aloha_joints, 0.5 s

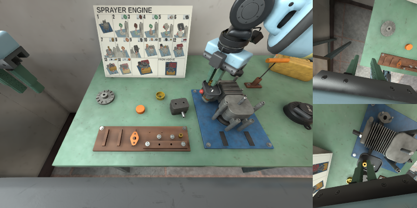R joints 132 41 -89 102 98 -96 116, 517 -197 114, 0 0 -100, -82 -58 0, 12. L joints 147 67 -89 119 -70 105 -125, 413 319 188, 0 0 -100, 0 -100 0, 36. Torso joints 328. Base. Head 0 54. Camera 212 0 398, 58 0 -81, 0 -100 0
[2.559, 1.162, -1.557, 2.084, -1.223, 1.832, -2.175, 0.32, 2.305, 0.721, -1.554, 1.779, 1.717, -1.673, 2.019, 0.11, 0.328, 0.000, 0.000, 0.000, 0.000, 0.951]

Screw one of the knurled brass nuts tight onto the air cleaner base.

[2.556, 1.164, -1.559, 2.085, -1.226, 1.830, -2.176, 0.32, 2.326, 0.716, -1.583, 1.776, 1.725, -1.653, 2.675, 0.00, 0.329, 0.000, 0.000, 0.000, 0.001, 0.950]
